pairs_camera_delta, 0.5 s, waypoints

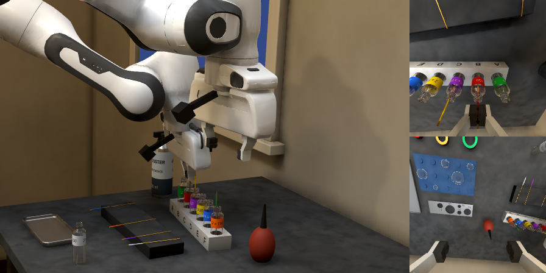R 38 17 1167, -4 97 22, -57 -21 80, 80. L -33 83 1527, 9 96 27, -36 -22 91, 1. Camera 1382, 4 -97 -22

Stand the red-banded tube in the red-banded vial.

R: position x=+0 y=+0 z=+0 | L: position x=+0 y=+1 z=+0 rotation rx=+0.0 ry=+0.0 rz=-0.1 grip=+21
